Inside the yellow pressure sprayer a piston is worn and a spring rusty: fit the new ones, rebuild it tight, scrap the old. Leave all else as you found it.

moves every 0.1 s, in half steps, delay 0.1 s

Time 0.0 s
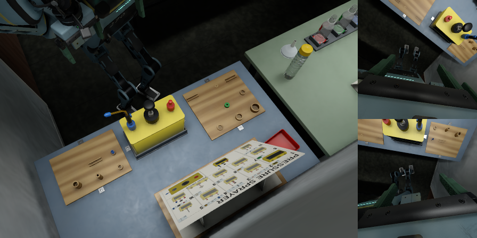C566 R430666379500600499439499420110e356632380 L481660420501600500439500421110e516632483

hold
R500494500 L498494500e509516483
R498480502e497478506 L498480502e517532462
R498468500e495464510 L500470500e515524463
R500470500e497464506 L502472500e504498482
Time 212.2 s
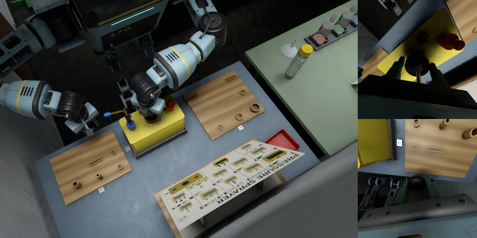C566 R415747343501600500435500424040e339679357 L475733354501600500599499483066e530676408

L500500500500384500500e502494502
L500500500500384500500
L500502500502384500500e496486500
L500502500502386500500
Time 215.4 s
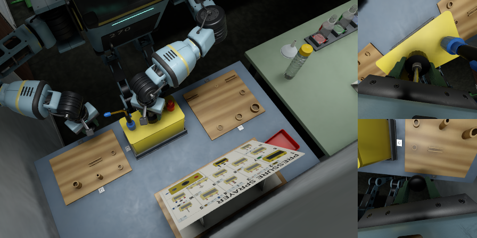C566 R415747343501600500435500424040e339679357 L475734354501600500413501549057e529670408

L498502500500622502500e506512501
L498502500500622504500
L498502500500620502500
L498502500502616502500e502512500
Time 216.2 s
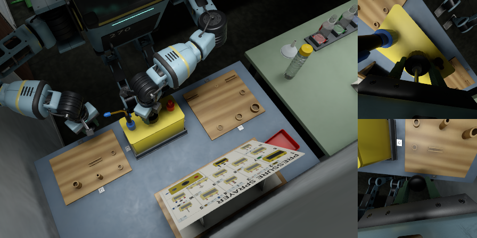C566 R415747343501600500435500424040e339679357 L475734354500600499564500577057e530675408

L498502502502616500500
L500502500500616500500
L500502500500612500500e500504500
L500502500500590500500
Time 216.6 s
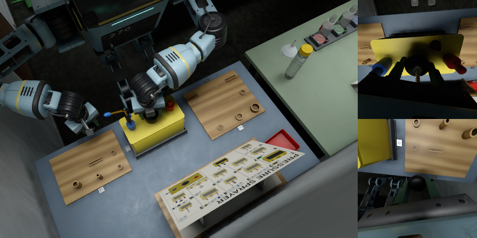C566 R415747343501600500435500424040e339679357 L475734354500600500600500502057e530677408

L500500500500566500500
L500500500500536500500
hold
hold
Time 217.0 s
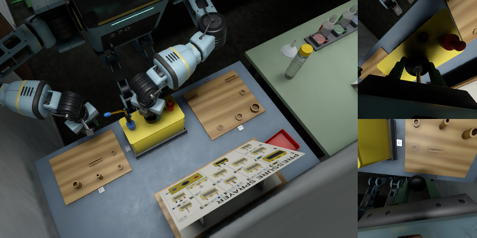C566 R415747343501600500435500424040e339679357 L475734354500600500593500462057e530677408

L500500500500504500500
L500500500500524500500
L500500500500542500500
L500500500500534502500
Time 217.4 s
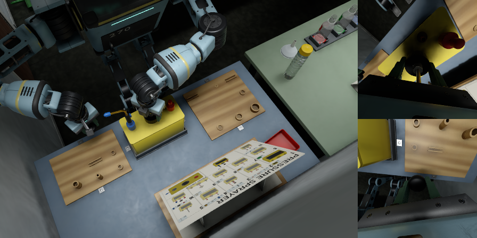C566 R415747343501600500435500424040e339679357 L475734354500600500588500452057e530678408

hold
hold
hold
L500500500500452500510e500492500
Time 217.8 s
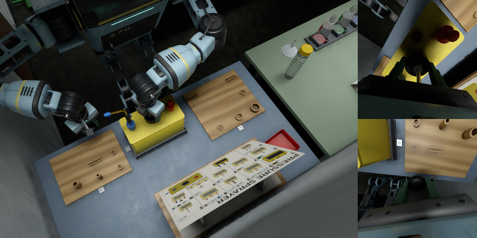C566 R415747343501600500435500424040e339679357 L475734354500600500582500443057e530678408

L500500500500404500500
L500500500500386500500
L500500502500386500500e500494500
L500500502500386500500
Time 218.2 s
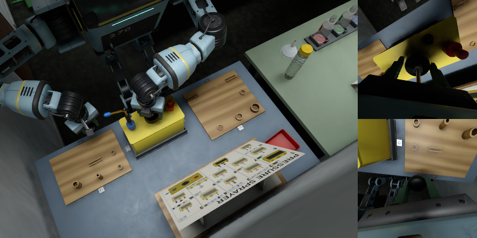C566 R415747343501600500435500424040e339679357 L475734354500600500600500505067e530677408

L500500500500386500478e498488500
L500500500502418500500
L500500500500464500500
L500500500
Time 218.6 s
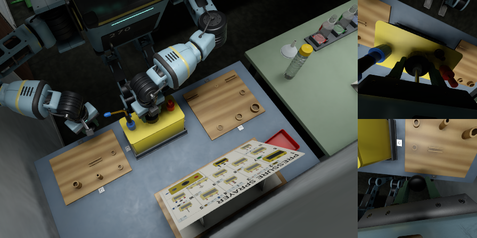C566 R415747343501600500435500424040e339679357 L475734354500600500574500567057e530675408

L500500500500502500500
L500500500500534500500
L500500500500580500500
L500500500500608500500e500502500
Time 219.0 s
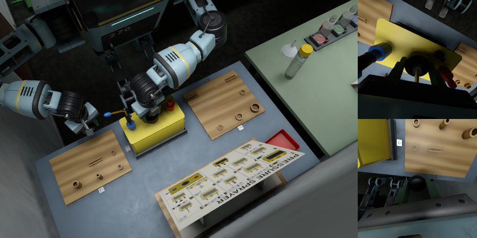C566 R415747343501600500435500424040e339679357 L475734354500600500584500554057e530676408

L500500500500616500500
L498500500500604502500
L498500500500588502500
L498500500500562500500
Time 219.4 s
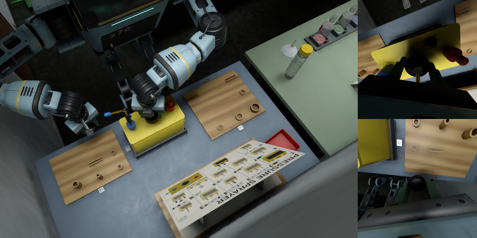C566 R415747343501600500435500424040e339679357 L475734354500600500598500482058e530677408

hold
hold
hold
L498500502500506502522
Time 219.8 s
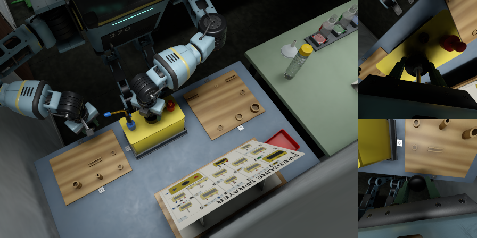C566 R415747343501600500435500424040e339679357 L475734354501600500594500466056e530678408

hold
hold
hold
hold
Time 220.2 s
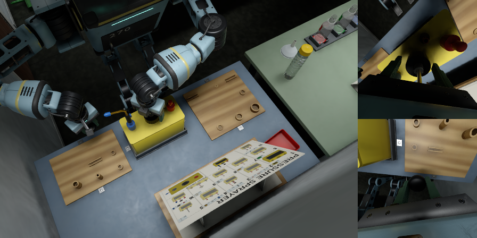C566 R415747343501600500435500424040e339679357 L475734354500600500593500463078e530678408

L500500498500502500500
L500486500e498484500
L500464500
L500432500
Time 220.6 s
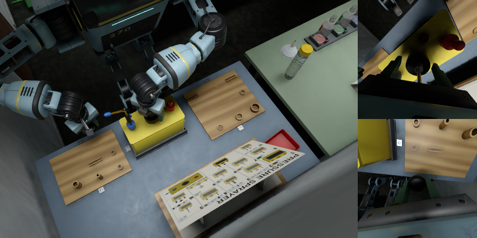C566 R415747343501600500435500424040e339679357 L475731354500600500593500463078e530675408

L500402500
L500394500500496500500e492444505
L500410502500488500500e491446509
L503440508500466500460
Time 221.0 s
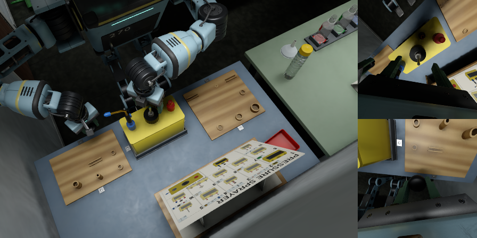C566 R415747343501600500435500424040e339679357 L475711354500600500594500466078e529664409

L507472513500438500460
L509488517500414500460
L512498521502400500469e519482512
L510498523502394500500e519478514
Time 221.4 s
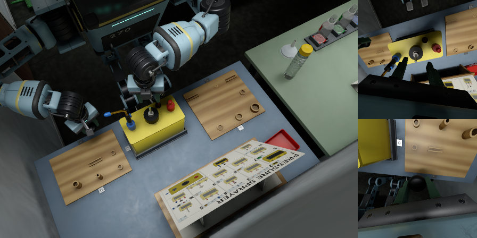C566 R415747343501600500435500424040e339679357 L477707358500600500597500524034e532661411

L510498523502394500500e519480514
L510500523502394500500e517480515
L512498523500394498500
L510498523500394498500
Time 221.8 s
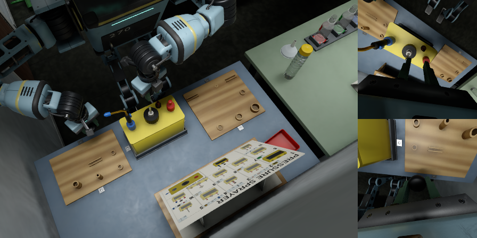C566 R415747343501600500435501424040e339679357 L479706363500600500552500586032e536656415

L510498523502394500500e513476517
L510500523502394502500e516476519
L508500523500394502500e516474521
L504504522499394506500e520478522
